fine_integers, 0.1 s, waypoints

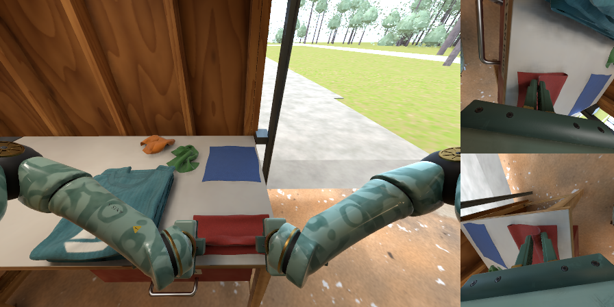R 419 -105 847, 53 1 -85, -85 0 -53, 18. L 414 103 844, 52 -1 -86, 86 1 52, 5. Base. Head 0 36. Camera 184 0 1318, 81 0 -58, 0 -100 0
41869,-10501,84706,-19048,19050,-5328,1809,41391,10320,84417,19061,19147,5171,451,0,0,0,-7,6197

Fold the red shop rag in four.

41370,-10492,84990,-19426,19386,-4961,3309,40694,10319,84701,19381,19475,4712,3251,13,-88,-1,-7,6298
